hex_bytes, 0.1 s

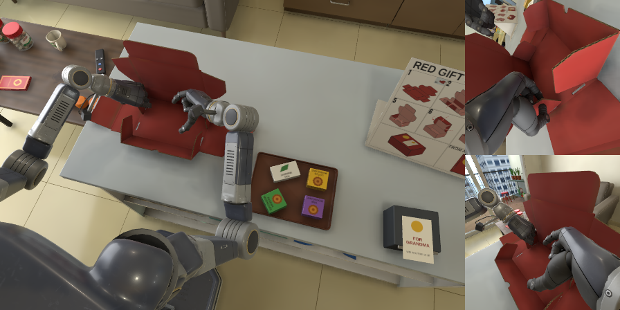R -191 789 467, -70 71 -9, -25 -13 96, 55, tips 15 -1 124, 15 95 125, 6 43 74, -10 40 66, -22 39 60. L -350 913 585, 9 94 34, -97 1 24, 0, tips 17 -36 105, 20 -51 105, 6 -45 62, -10 -43 56, -22 -42 51. Base. Camera 952, -4 92 39, 100 4 0

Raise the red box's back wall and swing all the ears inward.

7E97C27FB76D8A18406B8800800800800800800800800800800800800800800800800800800800800800FFF800800800800800800800800800800800800800800800800800800
